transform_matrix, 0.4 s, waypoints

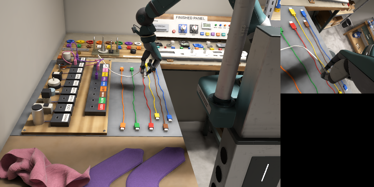R 272 397 97, -26 40 -88, 14 -89 -44, 1, tips 15 36 124, 16 58 125, 7 45 64. Base. Camera -821 524 608, 87 -9 -49, -7 -100 6
matrix: 0.957 0.137 -0.257 0.272 0.234 -0.886 0.399 0.397 -0.173 -0.442 -0.880 0.097; gripper: 0.001; thumb: 0.015 0.036 0.124; index: 0.016 0.058 0.125; middle: 0.007 0.045 0.064
base: 0.000 0.000 0.000

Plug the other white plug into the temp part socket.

matrix: 0.957 0.137 -0.257 0.271 0.234 -0.886 0.400 0.397 -0.173 -0.443 -0.880 0.097; gripper: 0.000; thumb: 0.016 0.045 0.121; index: 0.017 0.047 0.122
base: -0.059 0.000 -0.003
